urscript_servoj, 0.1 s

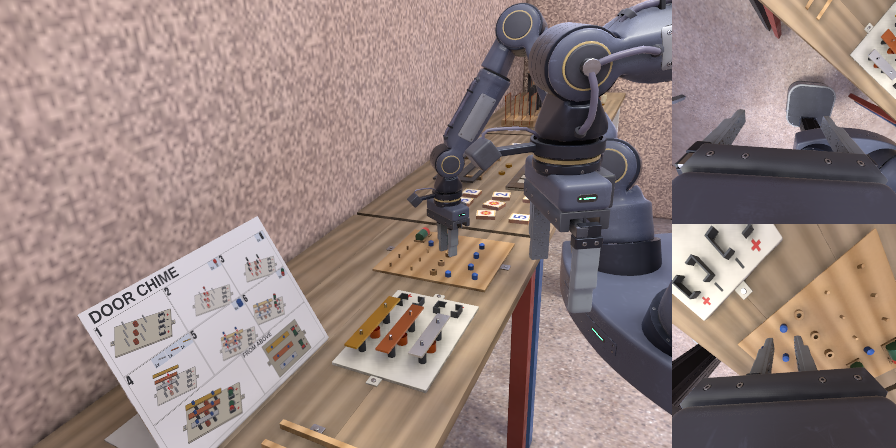R joints 29 26 1 118 -37 31 -22, 354 -364 77, 0 0 -100, 43 -90 0, 29. L joints -11 -3 -10 101 -21 83 3, 350 302 359, 0 0 -100, 0 -100 0, 110. Torso joints 583. Base. Camera 561 829 651, 5 -92 -38, -100 -1 -9
servoj([0.5095, 0.4560, 0.0261, 2.0632, -0.6444, 0.5464, -0.3834]) # right
rq_move(189) # right
servoj([-0.1847, -0.0609, -0.1758, 1.7709, -0.3638, 1.4436, 0.0585]) # left
rq_move(0) # left
set_torso([0.583])
set_base([0.000, 0.000, 0.0000])

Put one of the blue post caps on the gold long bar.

servoj([0.4965, 0.5241, -0.0106, 2.0579, -0.6844, 0.4823, -0.3456]) # right
